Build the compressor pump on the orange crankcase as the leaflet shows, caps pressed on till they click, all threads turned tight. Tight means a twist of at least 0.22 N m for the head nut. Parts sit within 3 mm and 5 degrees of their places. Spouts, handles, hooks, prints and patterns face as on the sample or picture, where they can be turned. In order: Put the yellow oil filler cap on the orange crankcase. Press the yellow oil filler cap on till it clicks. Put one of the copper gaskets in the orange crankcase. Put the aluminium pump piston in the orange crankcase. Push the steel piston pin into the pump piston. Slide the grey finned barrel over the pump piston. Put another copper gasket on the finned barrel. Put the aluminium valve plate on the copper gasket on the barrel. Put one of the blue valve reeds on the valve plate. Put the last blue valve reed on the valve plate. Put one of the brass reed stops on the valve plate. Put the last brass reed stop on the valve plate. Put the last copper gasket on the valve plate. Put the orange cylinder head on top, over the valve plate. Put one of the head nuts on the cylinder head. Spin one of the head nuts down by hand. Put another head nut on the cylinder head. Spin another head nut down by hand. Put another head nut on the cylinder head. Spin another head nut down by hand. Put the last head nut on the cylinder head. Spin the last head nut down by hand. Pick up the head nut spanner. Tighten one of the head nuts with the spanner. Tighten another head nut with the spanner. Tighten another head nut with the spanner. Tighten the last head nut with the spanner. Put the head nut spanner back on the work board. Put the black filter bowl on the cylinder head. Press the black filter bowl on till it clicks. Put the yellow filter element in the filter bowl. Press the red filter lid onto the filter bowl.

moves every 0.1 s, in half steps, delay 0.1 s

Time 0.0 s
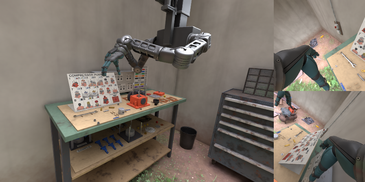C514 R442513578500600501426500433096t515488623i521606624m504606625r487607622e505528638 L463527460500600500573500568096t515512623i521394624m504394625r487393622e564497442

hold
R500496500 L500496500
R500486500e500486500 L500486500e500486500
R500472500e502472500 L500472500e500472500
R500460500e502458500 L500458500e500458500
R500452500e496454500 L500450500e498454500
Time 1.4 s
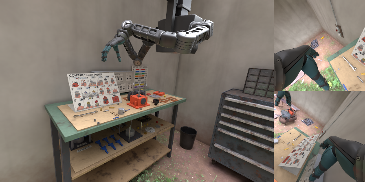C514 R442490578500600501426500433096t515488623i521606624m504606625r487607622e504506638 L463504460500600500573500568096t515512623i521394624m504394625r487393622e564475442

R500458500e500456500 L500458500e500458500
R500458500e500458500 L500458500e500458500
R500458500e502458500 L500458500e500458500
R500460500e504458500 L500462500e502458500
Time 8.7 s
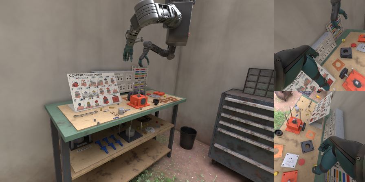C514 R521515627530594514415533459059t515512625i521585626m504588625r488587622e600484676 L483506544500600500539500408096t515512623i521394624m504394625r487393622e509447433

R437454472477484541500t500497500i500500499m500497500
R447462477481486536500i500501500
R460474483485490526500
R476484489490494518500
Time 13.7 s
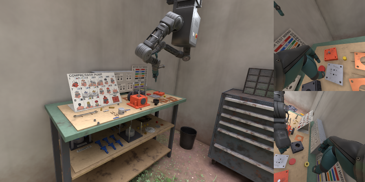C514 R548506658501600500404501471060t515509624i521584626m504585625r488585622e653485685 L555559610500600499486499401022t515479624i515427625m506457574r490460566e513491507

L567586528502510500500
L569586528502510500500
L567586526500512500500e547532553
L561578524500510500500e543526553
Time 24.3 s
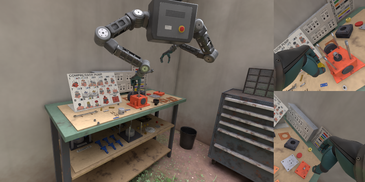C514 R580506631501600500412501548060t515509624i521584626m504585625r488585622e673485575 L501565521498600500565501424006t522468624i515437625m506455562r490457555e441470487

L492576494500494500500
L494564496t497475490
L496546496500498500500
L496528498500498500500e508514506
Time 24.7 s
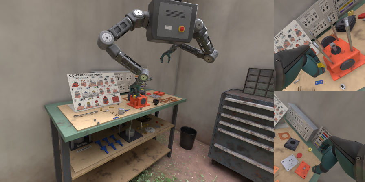C514 R580506631501600500412501548060t515509624i521584626m504585625r488585622e673485575 L500580519498600500567501426006t521468624i515437625m506455562r490457555e447476487

L498514500t497475490i505526489
L500504500
hold
Lt497475490
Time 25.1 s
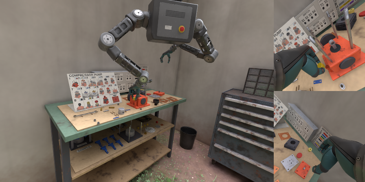C514 R580506631501600500412501548060t515509624i521584626m504585625r488585622e673485575 L499583519498600500568502427006t519468624i515437625m506455562r490457555e448478487

L502500502
L510502508498500500500
L518506514
L516508512
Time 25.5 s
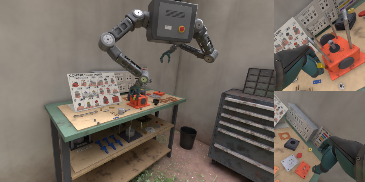C514 R580506631501600500412501548060t515509624i521584626m504585625r488585622e673485575 L501583520498600499568501427007t517468624i515437625m506455562r490457555e449479487

L508508506
L502508502
L502508502
L500508502
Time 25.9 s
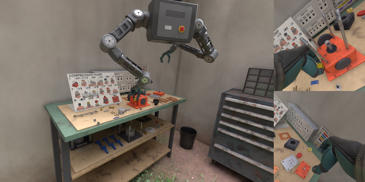C514 R580506631501600500412501548060t515509624i521584626m504585625r488585622e673485575 L502585521498600499568501427007t516468624i515437625m506455562r490457555e451481487

L500508500
L500512500
L500512498
L500510500
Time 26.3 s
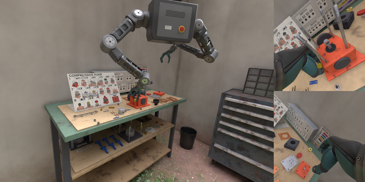C514 R580506631501600500412501548060t515509624i521584626m504585625r488585622e673485575 L502587522498600499568501427007t516468624i515437625m506455562r490457555e452482488

hold
Lt499475490
hold
Lt499472489i505529487
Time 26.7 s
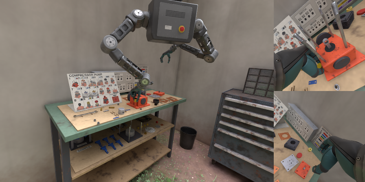C514 R580506631501600500412501548060t515509624i521584626m504585625r488585622e673485575 L503587522498600499568501427007t516468624i515437625m506455562r490457555e452482488

L498506498t501470487i506531485
L498510498
L496514498
L496516498
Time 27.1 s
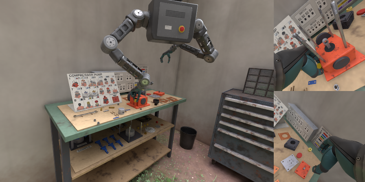C514 R580506631501600500412501548060t515509624i521584626m504585625r488585622e673485575 L503588522498600500568501427007t514468624i516438625m506455562r490457555e452482488

L496516496
Lt505469486i505529486
hold
hold
L498510498
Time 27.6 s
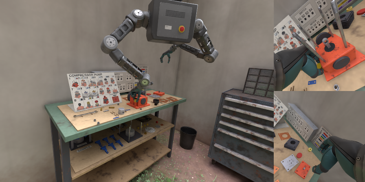C514 R580506631501600500412501548060t515509624i521584626m504585625r488585622e673485575 L503588522498600500568501427007t514469623i517438625m506455562r490457555e453483488

L498502498
L498498498
L498494498
L498494498
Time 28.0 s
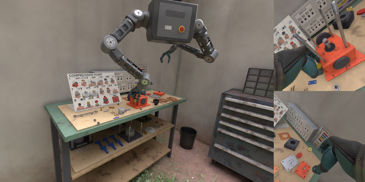C514 R580506631501600500412501548060t515509624i521584626m504585625r488585622e673485575 L502587522498600499568501427007t514469623i518438625m506455562r490457555e452482488

hold
hold
hold
L498502498
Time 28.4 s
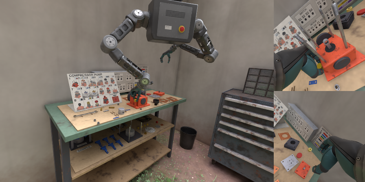C514 R580506631501600500412501548060t515509624i521584626m504585625r488585622e673485575 L502587522498600499568501427007t514469623i518438625m506455562r490457555e452482487

L498504498
hold
hold
hold
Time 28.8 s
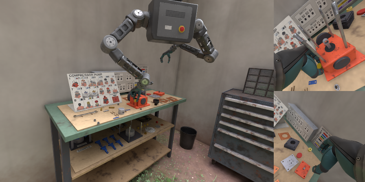C514 R580506631501600500412501548060t515509624i521584626m504585625r488585622e673485575 L502587522498600499568501427007t514469623i518438625m506455562r490457555e452482488

Lt502483495i501516495
Lt500499500i500501500
Lt500502500i500498500
Lt500504500i501496500
hold
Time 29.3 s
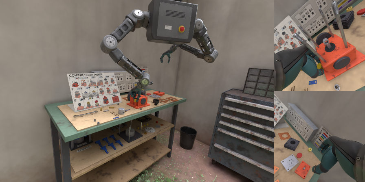C514 R580506631501600500412501548060t515509624i521584626m504585625r488585622e673485575 L502587522498600499568501427010t515471624i517436625m506455562r490457555e452482487

Li500498500
Lt500503500i498499500m500501505r500502504
Li498499500m500502507r500503506
L500492500i498498500m500502507r500503507
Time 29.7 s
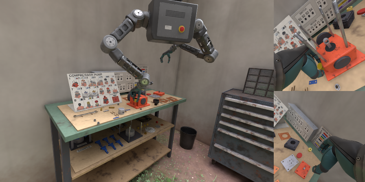C514 R580506631501600500412501548060t515509624i521584626m504585625r488585622e673485575 L502587521498600499568501427015t514474624i517433625m506456565r490458558e452482487

L500478500m500500506r500501506
L496472506t501501501m500499505r500500504
L490478514m500500502r500499503
L483488522m500499502
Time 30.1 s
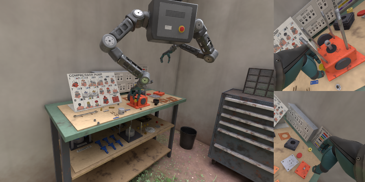C514 R580506631501600500412501548060t515509624i521584626m504585625r488585622e673485575 L502584522498600499568501427017t514476624i516431625m506457572r490460564e450480487

L479496525
L483506524
L490516514
L498522502t500499500e506512510
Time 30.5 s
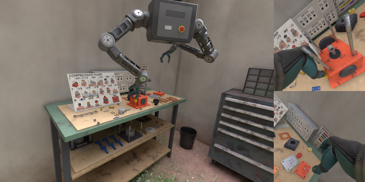C514 R580506631501600500412501548060t515509624i521584626m504585625r488585622e673485575 L498583526498600499568501427018t515477625i516431625m506456574r490460566e448479489

L498530500
L496532500
L496532500t501498500
Lt502499501
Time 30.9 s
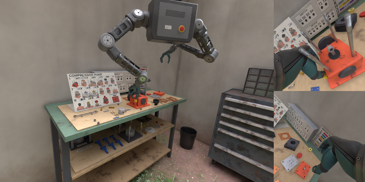C514 R580507631501600500412501548060t515509624i521584626m504585625r488585622e673485575 L499584527500600498568499427017t514476624i516431625m506456574r490460566e447479490

hold
Lt503499502
L494526502
L494518502
L496508498t503499502
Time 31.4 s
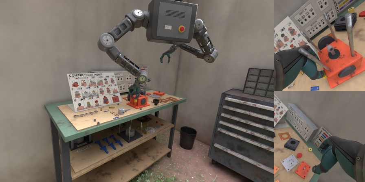C514 R580507631501600500412501548060t515509624i521584626m504585625r488585622e673485575 L499584527501600497568497427017t514476624i516431625m506456574r490460566e447479490

L500498494t503499501
L510494486t503498501
L521496477t502499500
L523502473t499500499
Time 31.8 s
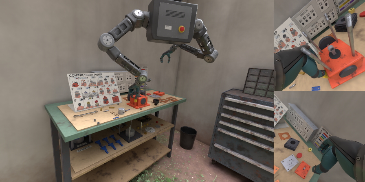C514 R580506631501600500412501548060t515509624i521584626m504585625r488585622e673485575 L499583526499600499568500427016t517475625i516431625m506456574r490460566e447479489

L515510480t498501499
L506520492
L502526498
L500524500
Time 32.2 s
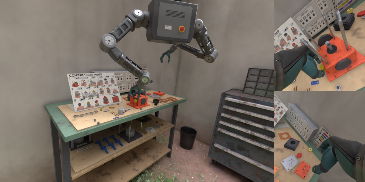C514 R580506631501600500412501548060t515509624i521584626m504585625r488585622e673485575 L502585522498600499568501427017t515476625i516431625m506456574r490460566e451481488

hold
hold
hold
Lt500494500i500504500
hold
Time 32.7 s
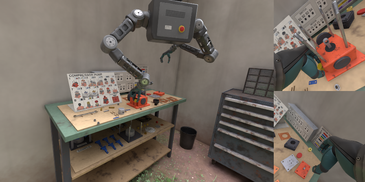C514 R580506631501600500412501548060t515509624i521584626m504585625r488585622e673485575 L502587522498600499568501427017t515476625i516431625m506456574r490460566e452482488

hold
Lt500495500i500504500
Lt500501500i500504500
Li500502500
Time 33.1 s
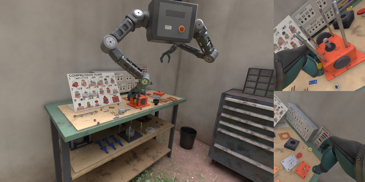C514 R580506631501600500412501548060t515509624i521584626m504585625r488585622e673485575 L502587522498600499568501427010t515471625i516436626m506456574r490460566e452482488

L500502500t501489497i501508498m500500499r500500499
Lt501479494i502517494m500500497r500500497
Lt502473490i504523490
Li504524490m500500497r500500497
Lt503474490i504524490m500500497r500500497
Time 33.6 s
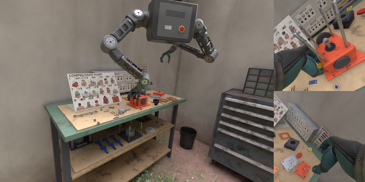C514 R580506631501600500412501548060t515509624i521584626m504585625r488585622e673485575 L502588521498600499568501427007t515469624i516437625m507456572r490459564e452482488

Lm500500497
Lm500500497r500500497
L502500502
L502498502m500500497r500499497
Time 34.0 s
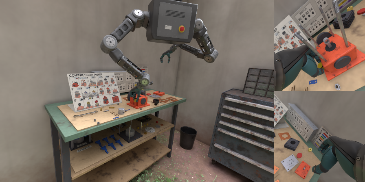C514 R580506631501600500412501548060t515509624i521584626m504585625r488585622e673485575 L502588521498600499568501427007t516468624i519437625m507456568r490459560e452482488

L502496502
L502494502m500500497r500499498
hold
L502496502
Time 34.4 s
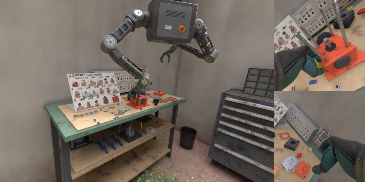C514 R580506631501600500412501548060t515509624i521584626m504585625r488585622e673485575 L502587521498600499568501427007t515468624i520437625m507456565r490458557e452482488

Lt504475490m500499498r500499499
hold
Lt502487496i499513495m500500499
Lt499500500i500501500m500501501r500501501
Lt500502500i501498500
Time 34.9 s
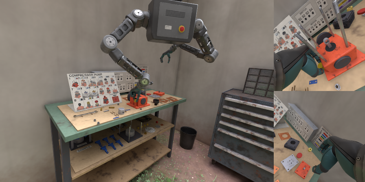C514 R580506631501600500412501548060t515509624i521584626m504585625r488585622e673485575 L502587521498600499568501427007t515469624i519437625m507455562r490457556e452482488

Lt500504500i501496500
Lt501504500i501496500
hold
Li501498500
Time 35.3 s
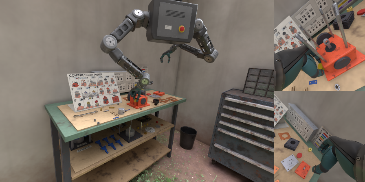C514 R580506631501600500412501548060t515509624i521584626m504585625r488585622e673485575 L502587522498600499568501427013t515473625i520433625m507456563r490458557e452482488

hold
L500492500
L500478500i500499500
L500460500
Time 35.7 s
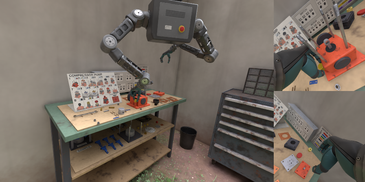C514 R580506631501600500412501548060t515509624i521584626m504585625r488585622e673485575 L502586521498600499568501427015t515474625i521431625m507456563r490458557e452482487

L500444500
L500444500t500502500i497501500m500501505r500501503
L500456500m500500506r500501505e480484503
L500474500t500501500i496500500m500500506r500501506
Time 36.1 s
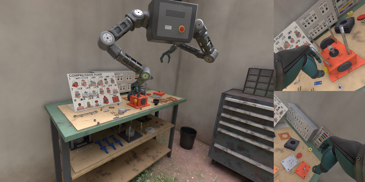C514 R580506631501600500412501548060t515509624i521584626m504585625r488585622e673485575 L502575521498600499568501427016t515476625i518432625m507457568r490459560e447476487

Lm500500506r500500505
L500498500i498499500r500500504
hold
hold
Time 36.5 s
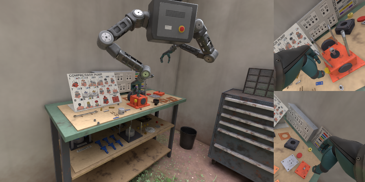C514 R580506631501600500412501548060t515509624i521584626m504585625r488585622e673485575 L502573521498600499568501427017t515476625i516431625m507457573r490460565e446476487

L500500500t500501500i499498500
Lt500509502i499489502
Lt500521501i499477501m500500501
Lt500530499i500470498
Lt501527497i501476497
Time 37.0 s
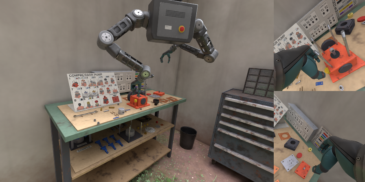C514 R580506631501600500412501548060t515509624i521584626m504585625r488585622e673485575 L502573522498600499568501427032t515485626i514419627m507457574r490460566e446476487

Lt500517497
Lt500507498
hold
Li500499500
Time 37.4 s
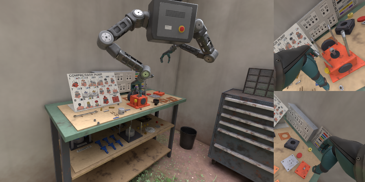C514 R580506631501600500412501548060t515509624i521584626m504585625r488585622e673485575 L502573522498600499568501427070t515512623i515395624m507457574r490460566e446476487

Lt500494501i500505501
L500490502500502500500t500484501i500515501
L502478502t500484498i500512501
L502456504500506502500t500487494i500509498
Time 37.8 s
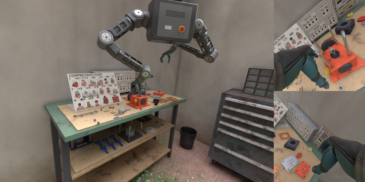C514 R580506631501600500412501548060t515509624i521584626m504585625r488585622e673485575 L502573522498600499568501426060t515505624i515402626m507457574r490460566e446476487

L504436506500508502500t501489487i500510487
L506422508500512502500t501490485i501512482
L510418512500516500500t501489488i501510485
L518418518500524500500t500495494i501509493
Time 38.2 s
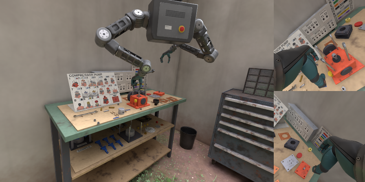C514 R580506631501600500412501548060t515509624i521584626m504585625r488585622e673485575 L503559523497600499563502422031t516485610i516421611m507457574r490460566e440469487

L525422527502532500500t500497498i500504499
L535442537502544500500t500499500i500501500
L541468545500554498500t500494499i500503499m500500498r500500499
L545486549500560498500t500499500i500501500m499500500r500500501
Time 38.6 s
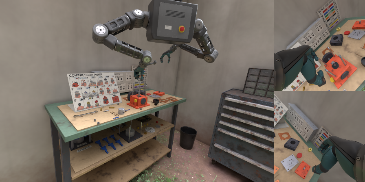C514 R580506631501600500412501548060t515509624i521584626m504585625r488585622e673485575 L509545529496600501541502409024t516481606i516426608m507457574r490460566e436466490

L547494549500560498500t500496499i501506498m500500499r500500499
L547498549500560498500t500502500i500501500m500500501r500500501
L547502549500560498500t501495499i501506499m500500499r500500498e487514538
L547504549500560498500t500500501i499498502m500500501r500500501e489518542
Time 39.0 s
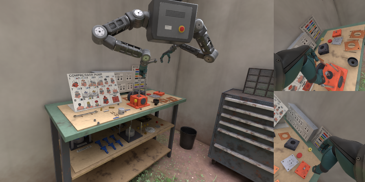C514 R580506631501600500412501548060t515509624i521584626m504585625r488585622e673485575 L518544538497600501505501400019t516477606i517431606m506457573r490460565e435468494

L549504549500560498500
L549506549500562498500
L547506549500562498500i500499500
L545516549498560498500
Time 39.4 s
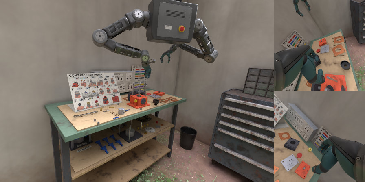C514 R580506631501600500412501548060t515509624i521584626m504585625r488585622e673485575 L527545548498600501463500407019t516477607i517429608m506457574r490460566e433472503

L543530549498560498500
L545550549498562498500
L545564549498562500500
L547572549498560500500e525544611
